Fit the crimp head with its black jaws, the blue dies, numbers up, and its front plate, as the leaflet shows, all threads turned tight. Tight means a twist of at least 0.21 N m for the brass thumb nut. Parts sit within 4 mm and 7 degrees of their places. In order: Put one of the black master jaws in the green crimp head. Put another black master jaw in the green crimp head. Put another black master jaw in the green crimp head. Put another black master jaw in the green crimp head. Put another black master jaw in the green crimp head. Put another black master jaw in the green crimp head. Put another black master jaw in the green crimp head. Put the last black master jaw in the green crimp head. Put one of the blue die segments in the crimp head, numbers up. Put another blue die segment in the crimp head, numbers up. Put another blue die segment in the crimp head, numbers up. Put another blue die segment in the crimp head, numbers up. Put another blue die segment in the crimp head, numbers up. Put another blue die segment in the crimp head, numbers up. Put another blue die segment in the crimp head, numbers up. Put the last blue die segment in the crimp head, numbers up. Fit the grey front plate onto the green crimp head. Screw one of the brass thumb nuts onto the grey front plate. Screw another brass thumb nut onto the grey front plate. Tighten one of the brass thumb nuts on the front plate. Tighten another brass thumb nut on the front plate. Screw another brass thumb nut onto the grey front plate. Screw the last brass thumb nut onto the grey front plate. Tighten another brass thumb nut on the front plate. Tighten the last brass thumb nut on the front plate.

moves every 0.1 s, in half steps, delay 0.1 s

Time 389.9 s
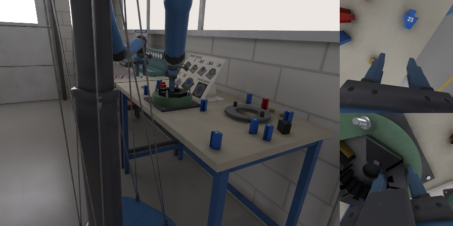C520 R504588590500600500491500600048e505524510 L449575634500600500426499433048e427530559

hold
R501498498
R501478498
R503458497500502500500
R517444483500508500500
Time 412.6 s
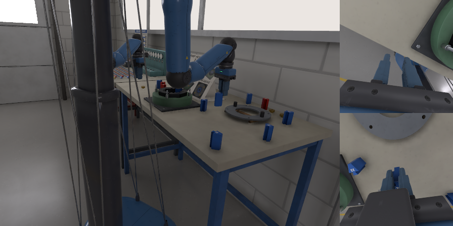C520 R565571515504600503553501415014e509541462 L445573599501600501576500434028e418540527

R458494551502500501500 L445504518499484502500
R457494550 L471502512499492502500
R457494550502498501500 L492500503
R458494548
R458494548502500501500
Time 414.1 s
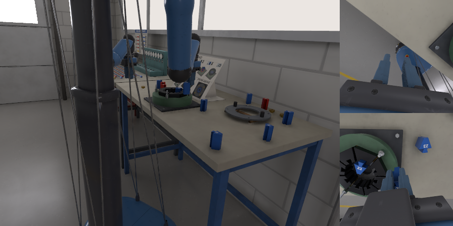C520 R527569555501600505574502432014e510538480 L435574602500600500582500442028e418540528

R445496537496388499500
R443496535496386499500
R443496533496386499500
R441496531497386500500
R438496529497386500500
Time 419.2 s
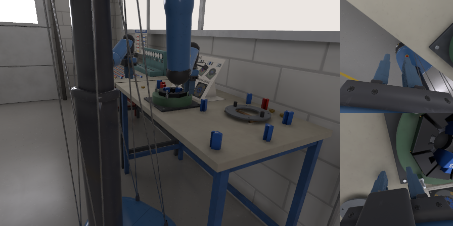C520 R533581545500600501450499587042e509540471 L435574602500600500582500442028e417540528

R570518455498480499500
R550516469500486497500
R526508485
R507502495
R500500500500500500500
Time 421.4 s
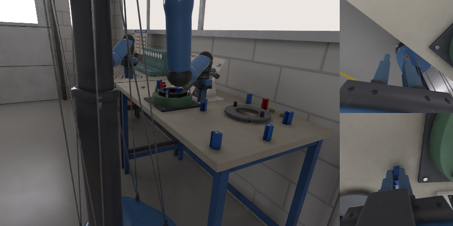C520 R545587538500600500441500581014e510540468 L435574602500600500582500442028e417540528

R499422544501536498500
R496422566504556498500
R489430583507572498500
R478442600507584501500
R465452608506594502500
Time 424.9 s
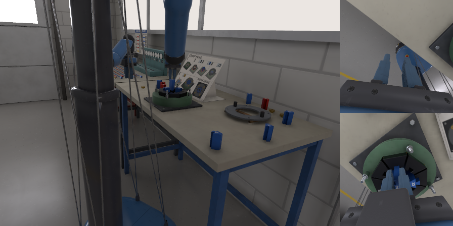C520 R504572589500600500600500510014e505525510 L435574602500600500582500442028e417540528

hold
hold
R500514497
R500532497
R501540498
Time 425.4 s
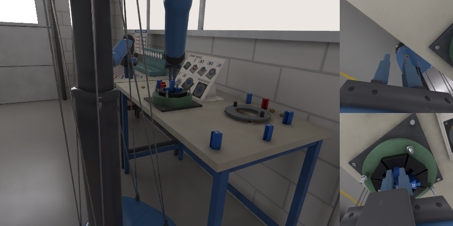C520 R504576589500600500600500510014e505525509 L435574602500600500582500442028e417540528

R500536500
R501526498
R501518498500502500514
R501508498
hold
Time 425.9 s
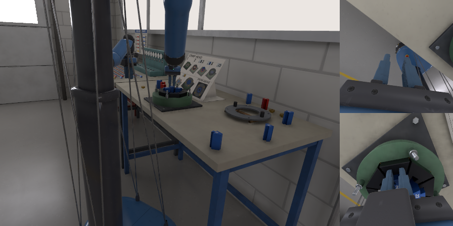C520 R504583589500600500600500509014e505525509 L435574602500600500582500442028e417540528

hold
hold
hold
R500498500
R500484500
R501468498500498500500
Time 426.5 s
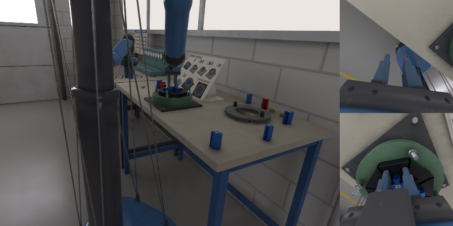C520 R505582589500600500600500509028e505525509 L435574602500600500582500442028e417540528

R518464489500494500500
R538466475500488500514
R562472461500482500500
R581478449500476500500
R596484440500472500500
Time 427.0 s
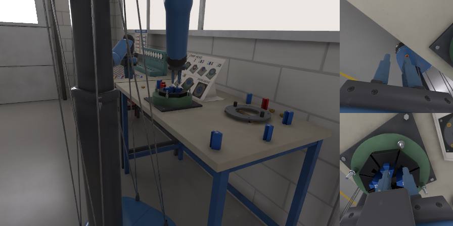C520 R515573583500600501598500520028e510529502 L434574602500600500582500442028e417540528

R604488434498468499500
R608492432498468499500
R608496432498468499500
R608500432498468499500
R608504432498468499500
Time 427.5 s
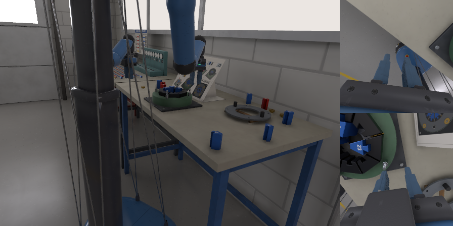C520 R544571564500600500587500548042e519534491 L435574602500600500582500442028e417540528

R608508432498466499500
R610510434500466500500
R610512434500468500500
R608512432500468497500
R608514432500468497500
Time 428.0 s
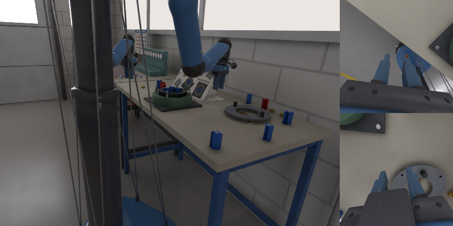C520 R575573546499600501568500573042e528534484 L435574602500600500582500442028e417540528

R610516434500468497500
R610516434500468497500
R610516434498468499500
R610516434498468499500
R611516432500468497500
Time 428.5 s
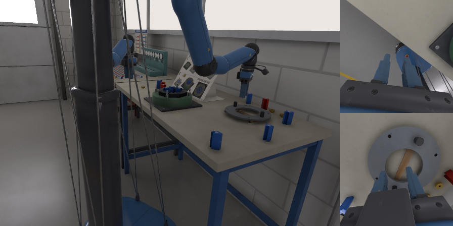C520 R605578527499600500542500591042e542530482 L435574602500600500582500442028e417540528

R611516432500468497500
R607514434500468497500
R600510439500470500500
R590510445500472500500
R569508459500480497500
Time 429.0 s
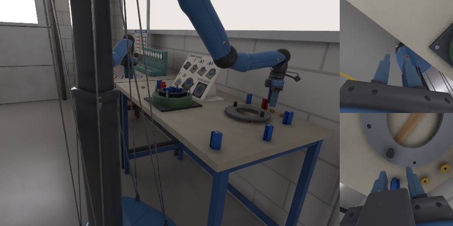C520 R634582509499600500513500599042e562517479 L435574602500600500582500442028e417540528

R549504471500486497500
R526500485
hold
hold
hold
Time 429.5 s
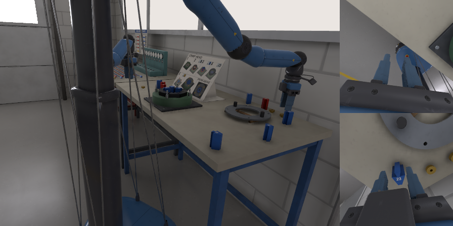C520 R643583504500600500504500600042e568513479 L435574602500600500582500442028e417540528

R500500500
R500502500
R502502501
hold
R499498502
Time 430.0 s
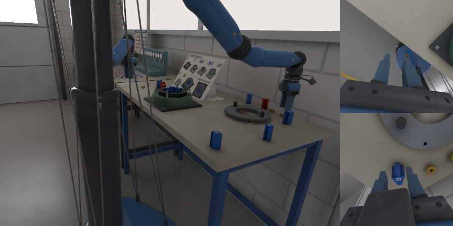C520 R643583504500600500504500600042e568512479 L435574602500600500582500442028e417540528

hold
hold
R500514500500498500500
R500528500
R498532499500498500500
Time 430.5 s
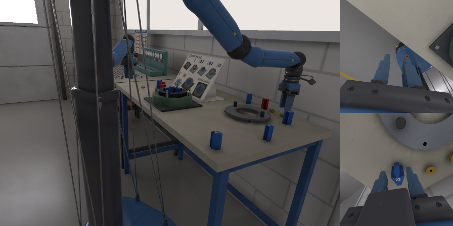C520 R643586504500600500504500600042e569512479 L435574602500600500582500442028e417540528

R498528499500498500465
R500516500
R500504500
hold
hold
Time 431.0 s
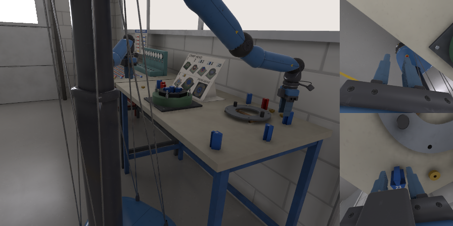C520 R643591504500600500503500600033e570510480 L435574602500600500582500442028e417540528

hold
hold
hold
R500496500
R500478500
R497456503
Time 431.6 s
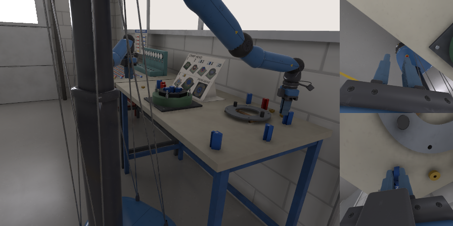C520 R642590504499600500503500600014e569511479 L435574602500600500582500442028e417540528

R486438517500502497500
R467430532500504500500
R448428551500508500500
R434432564500510500500
R419442575500512500500
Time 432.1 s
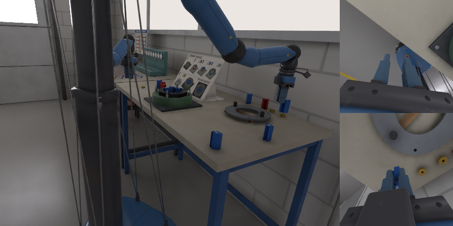C520 R632571515500600500508500600014e559519482 L435574602500600500582500442028e417540528

R411450582500514500500
R405460582500514500500
R402466580500514500500
R399474577500514500500
R398480576502514501500
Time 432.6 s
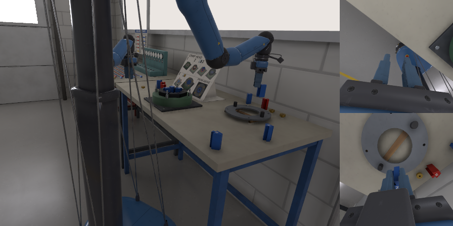C520 R609562535501600500520500598014e545525489 L435574602500600500582500442028e417540528

R395486570504514498500
R393490566507514495500
R390496563505514497500
R390498561504514498500
R389500558504514501500
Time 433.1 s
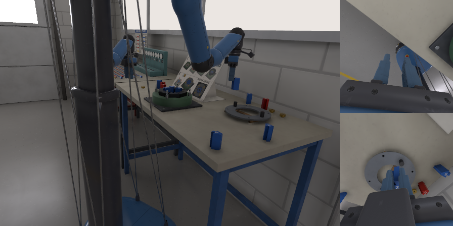C520 R579560553503600503533496594014e530530492 L435574602500600500582500442028e417540528

R389502558503514503500
R388504554502514501500
R387502551502514501500
R384502548500514503500
R383502547497514503500
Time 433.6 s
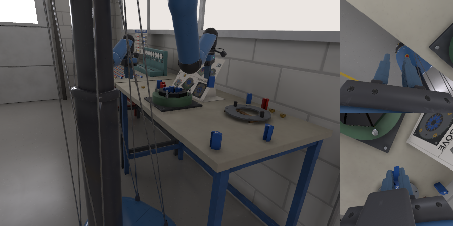C520 R548561568502600505545495589014e519531496 L435574602500600500582500442028e417540528

R383502544496514505500
R383502541495514503500
R381504537496512502500
R381504534497512500500
R390504527497512500500
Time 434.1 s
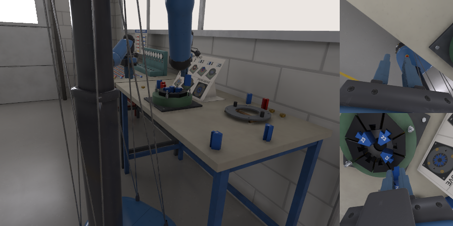C520 R515563579500600501556499583014e508529504 L435574602500600500582500442028e417540528

R402504521499512502500
R423504516502510501500
R447502510500506500500
R473500503
hold
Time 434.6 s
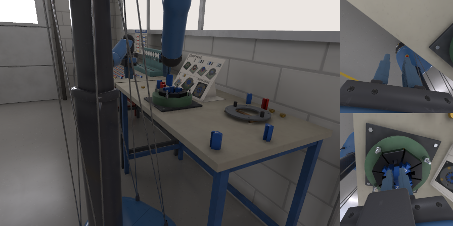C520 R494564584500600500563500577014e501526507 L434574602500600500582500442028e417540528

hold
hold
hold
R498496499
hold
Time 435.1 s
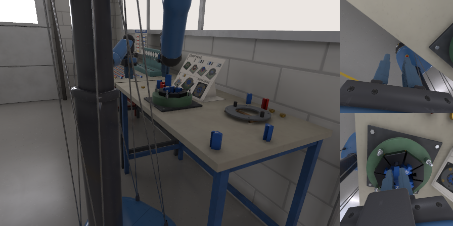C520 R494564584500600500563500577014e501526507 L435574602500600500582500442028e417540528

R498494499
hold
R498496499
hold
hold
R501504498
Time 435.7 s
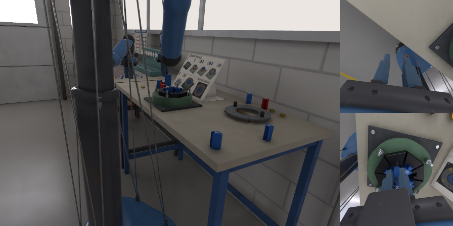C520 R493564584500600500563500577014e501526507 L435574602500600500582500442028e417540528

R501510498
R501512498
R500514497
R500516497
R500514500
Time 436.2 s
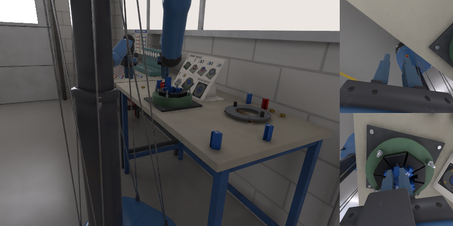C520 R494569583500600500563500577014e501527506 L435574602500600500582500442028e417540528

R500514500
R500514500
R500508497
R500500497
hold
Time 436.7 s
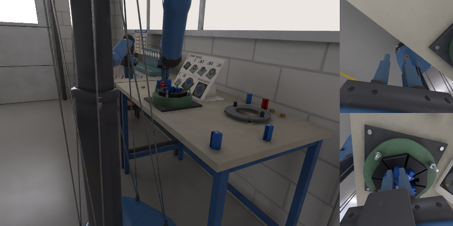C520 R494572584500600500563500577014e501528505 L435574602500600500582500442028e417540528

hold
R498514499
R498532499
R500538497
R500536497
R500528497
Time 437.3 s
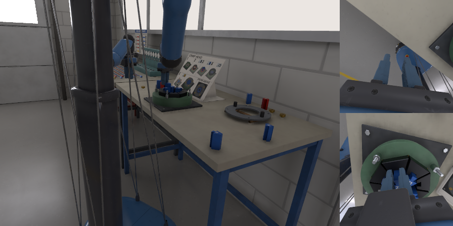C520 R494579584500600500563500577014e501528504 L435574602500600500582500442028e417540528

R500518497500500500514
hold
R498500499
hold
hold
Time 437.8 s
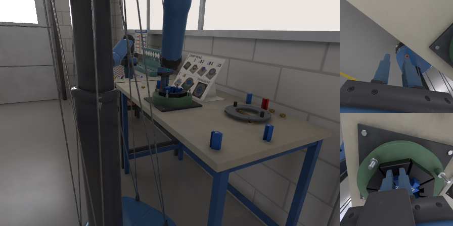C520 R493583584500600500563500577020e501528504 L435574602500600500582500442028e417540528

hold
R501496498
R501484498
R503470497
R513464485500504500500
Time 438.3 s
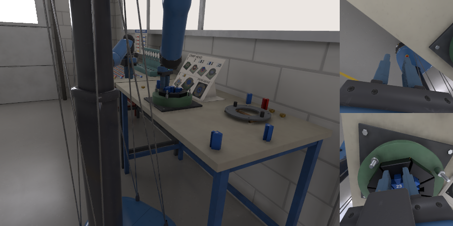C520 R494581583500600500563500577028e501528504 L435574602500600500582500442028e417540528

R529466467500506500514
R545470444500510500500
R558476426500514500500
R570482413498516499500
R578486406498518499500
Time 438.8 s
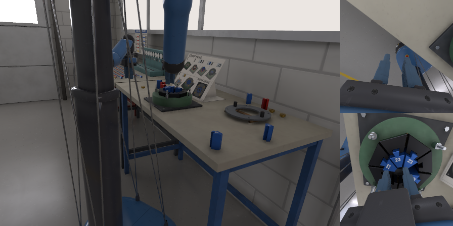C520 R505572570500600501570499571042e506535490 L435574602500600500582500442028e417540528

R581492403503518500500
R579496402506518500500
R579498402504518498500
R579502402503518497500
R579506402500518497500
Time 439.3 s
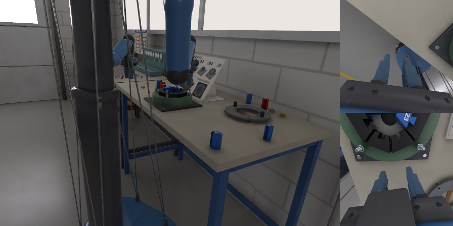C520 R527570543500600505581497558042e508541466 L435574602500600500582500442028e417540528

R581508403496518499500
R581510403494520500500
R581512403494520500500
R581514403494518500500
R581516403494518500500
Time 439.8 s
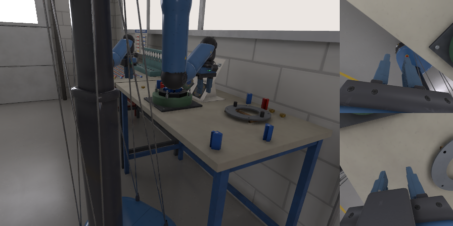C520 R549573516500600502591499542042e503541455 L435574602500600500582500442028e417540528

R582516402496518499500
R581518400498518499500
R579518402498518499500
R581518403497518497500
R582518402497518497500
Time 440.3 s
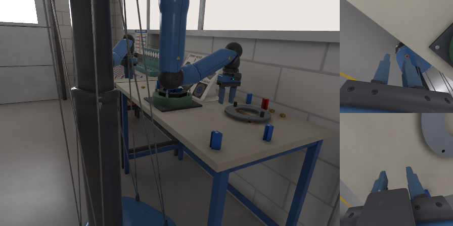C520 R571577490499600501596500526042e503541457 L435574602500600500582500442028e417540528

R582516402497518500500
R582514402498520499500
R581514403498520499500
R574512411498516499500
R566510420497514497500
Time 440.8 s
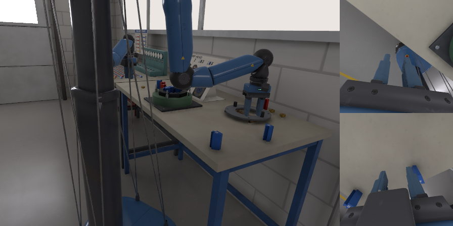C520 R593581463499600501600501509042e518540458 L435574602500600500582500442028e417540528

R552508437496512499500
R536506455498508499500
R521504476
R507500492498502499500
hold
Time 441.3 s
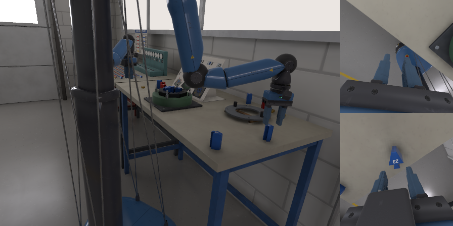C520 R604583451500600501600500501042e525539456 L435574602500600500582500442028e417540528

hold
hold
hold
R503502500
hold
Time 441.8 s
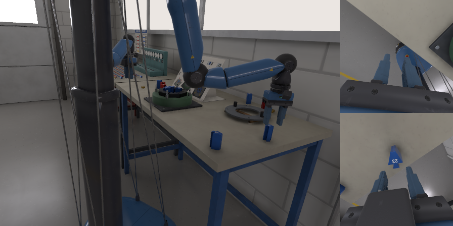C520 R604583451500600500600500501042e525539456 L435574602500600500582500442028e417540528

hold
hold
R500514500
R500528500
R499532502
R500528500500500500465
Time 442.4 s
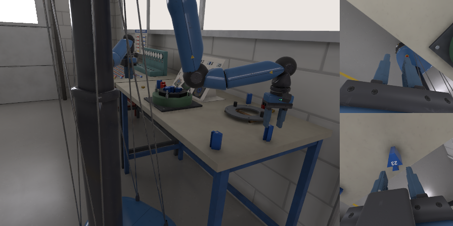C520 R604588451500600500600500501042e525539457 L435574602500600500582500442028e417540528

R500516500
R500504500
hold
hold
hold
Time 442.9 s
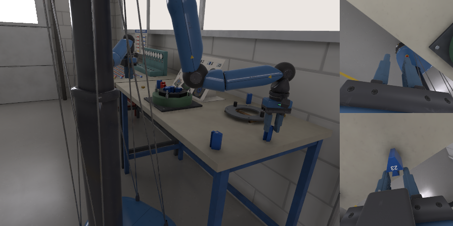C520 R604591451500600500600500501016e525539457 L435574602500600500582500442028e417540528

hold
hold
R500496500
R500472500
R500444503
R499426523500492500500
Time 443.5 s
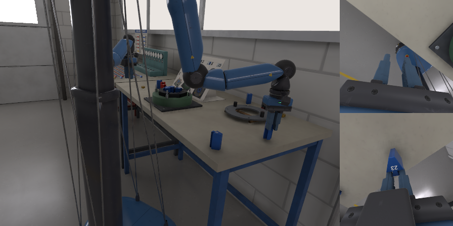C520 R604585451500600500600500501014e525539457 L435574602500600500582500442028e417540528

R496420547500480500500
R492430577501468496500
R488446600502458491500
R482466619501452493500
R476482629501446496500
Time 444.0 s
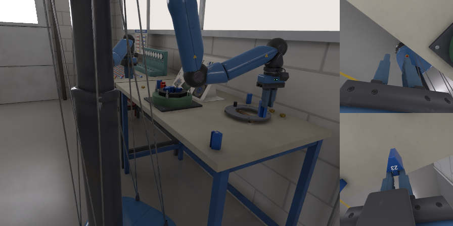C520 R601569478505600500593495538014e525539461 L435574602500600500582500442028e417540528

R470490630501444498500
R466494629503444500500
R461494628502444501500
R455494625500444500500
R448492624500444500500
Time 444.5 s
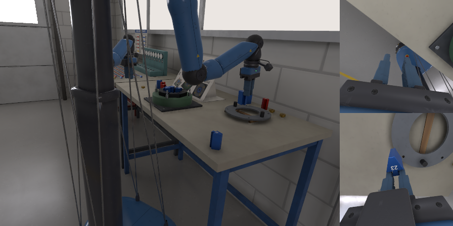C520 R592567509505600502564495576014e525538470 L435574602500600500582500442028e417540528

R441490623502444501500
R432490618502444501500
R429488613501444498500
R422488609501444498500
R416486607502444501500
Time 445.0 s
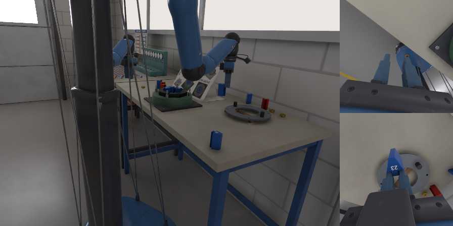C520 R573565541504600504516496599014e524536481 L435574602500600500582500442028e417540528

R409484599502444501500
R405484595500444500500
R400486591499444502500
R397488588497444503500
R393492585495444503500
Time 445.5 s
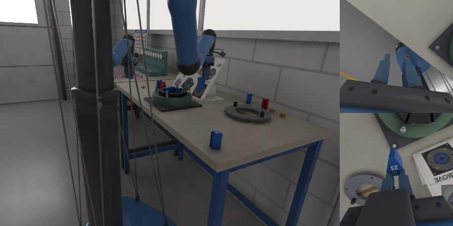C520 R546562567502600503464497593014e519532495 L435574602500600500582500442028e417540528

R390498579493446502500
R396502569496450502500
R405506555499454502500
R424506540502464501500
R445504527502474501500
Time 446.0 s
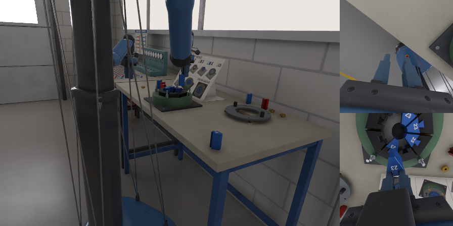C520 R520564584501600500427500568014e511526507 L435574602500600500582500442028e417540528

R473502513
R492500503499496502500
R500498500
hold
hold
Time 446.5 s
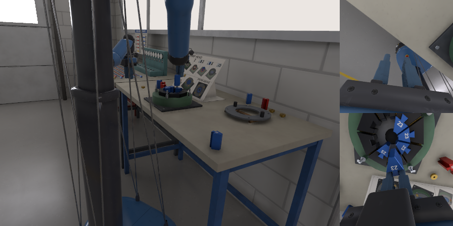C520 R516564586500600500423500564014e509525509 L435574602500600500582500442028e417540528

R498502499500502500500
R500508497
R500512497500502500500
R500514500
R500516500
